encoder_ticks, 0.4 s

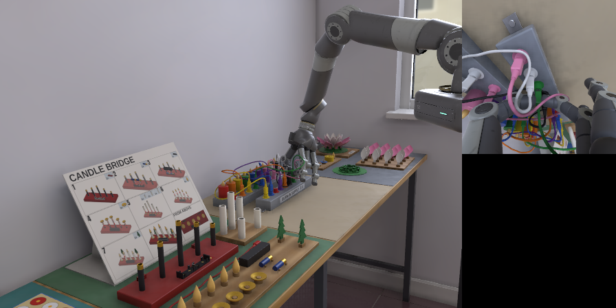R joints 52 72 -23 76 -102 -63 -25, 402 -521 67, 34 21 -92, -43 90 4, 5, tips 0 -16 157, 30 95 176, 0 12 159, -30 95 176. Torso joints 917. Base. Camera 798 1182 570, -9 -97 -23, -99 10 -4
2640,2869,1787,2917,892,1330,1767,5,0,-16,157,30,95,176,0,12,159,-30,95,176,917,0,0,2048

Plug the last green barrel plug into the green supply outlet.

2643,2886,1790,2903,894,1334,1765,0,0,2,145,30,95,176,0,-18,138,-30,95,176,917,0,0,2048
